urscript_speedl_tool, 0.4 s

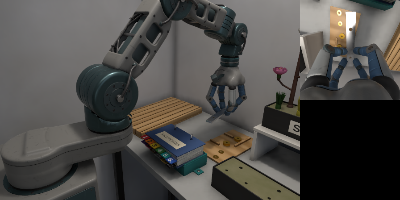R 264 341 768, 1 100 0, -3 0 100, 30, tips 0 -23 157, 26 0 157, 0 26 157, -24 0 156. Base. Camera 471, -1 37 93, 100 2 0

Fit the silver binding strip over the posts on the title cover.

speedl(in_tool([0.138, -0.033, -0.012, -0.01, 0.00, -1.10]), a=5)
rq_move(230)
set_thumb([0.000, 0.000, 0.000])
set_index([0.000, 0.000, 0.000])
set_middle([0.000, 0.000, 0.000])
set_ring([0.000, 0.000, 0.000])
set_base([0.000, 0.000, 0.000])
